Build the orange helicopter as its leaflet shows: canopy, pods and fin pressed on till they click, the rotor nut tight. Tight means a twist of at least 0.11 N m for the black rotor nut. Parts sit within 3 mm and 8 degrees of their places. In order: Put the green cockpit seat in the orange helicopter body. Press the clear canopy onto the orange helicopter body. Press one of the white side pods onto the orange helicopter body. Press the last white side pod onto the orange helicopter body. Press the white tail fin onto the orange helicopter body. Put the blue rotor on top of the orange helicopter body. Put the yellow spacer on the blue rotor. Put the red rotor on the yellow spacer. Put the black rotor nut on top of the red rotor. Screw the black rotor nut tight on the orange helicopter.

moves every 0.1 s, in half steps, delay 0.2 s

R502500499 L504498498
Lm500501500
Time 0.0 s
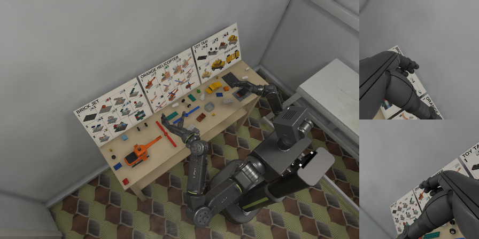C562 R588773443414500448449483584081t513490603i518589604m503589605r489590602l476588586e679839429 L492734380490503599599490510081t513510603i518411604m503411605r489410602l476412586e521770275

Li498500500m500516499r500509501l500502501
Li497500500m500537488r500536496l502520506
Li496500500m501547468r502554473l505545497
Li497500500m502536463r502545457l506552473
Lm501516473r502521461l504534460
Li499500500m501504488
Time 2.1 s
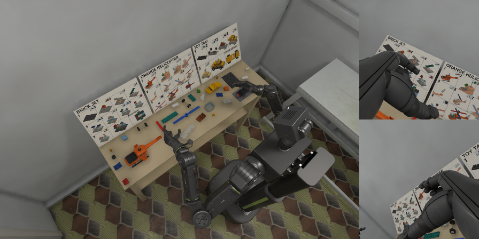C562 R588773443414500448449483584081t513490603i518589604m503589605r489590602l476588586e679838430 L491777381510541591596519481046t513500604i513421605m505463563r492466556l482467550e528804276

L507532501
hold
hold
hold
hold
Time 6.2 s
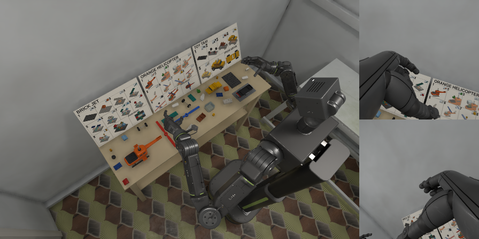C562 R588721443414500448449483584081t513490603i518589604m503589605r489590602l476588586e678788430 L492736381513548587593525473046t513500604i513421605m505463563r492466556l482467550e532757274

hold
hold
hold
L504496498
hold
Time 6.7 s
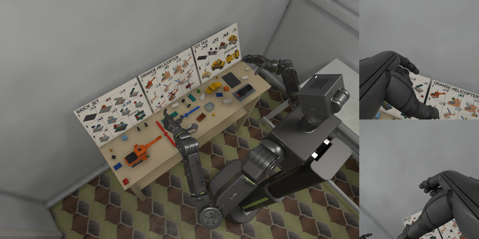C562 R588719443414500448449483584081t513490603i518589604m503589605r489590602l476588586e679785430 L492734381513548587593525473046t513500604i513421605m505463563r492466556l482467550e532754274

R504498498
B504495499
B512486496
B522475493
B530465490
B536457489
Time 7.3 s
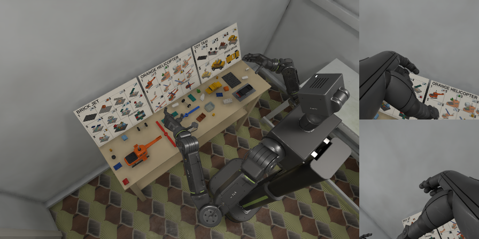C562 R589718445414501449450482585081t513490603i518589604m503589605r489590602l476588586e679785433 L493733385513547587593525472046t513500604i513421605m505463563r492466556l482467550e532754277

B540453487
B541452487
B539454487
B535459489
B529466491
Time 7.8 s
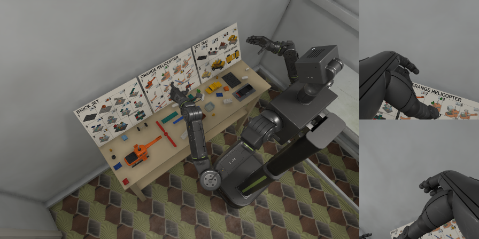C562 R599719480412500453453483587081t513490603i518589604m503589605r489590602l476588586e688785459 L500734424517548586591525468046t513500604i513421605m505463563r492466556l482467550e534754310

B521475493
B512486496
hold
hold
hold
